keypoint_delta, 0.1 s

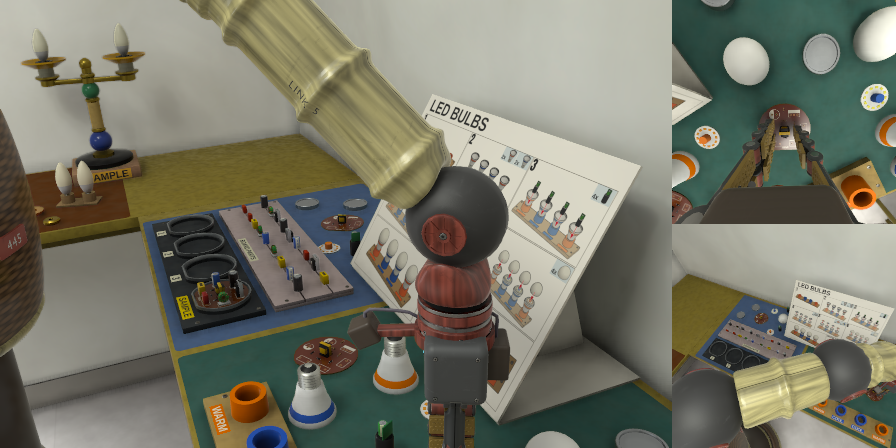R 88 476 476, 0 100 0, -13 0 -99, 30. Base. Camera 1286, -2 39 92, 100 6 0

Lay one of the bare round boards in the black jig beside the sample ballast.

R500500500496501471504501530 B500500500
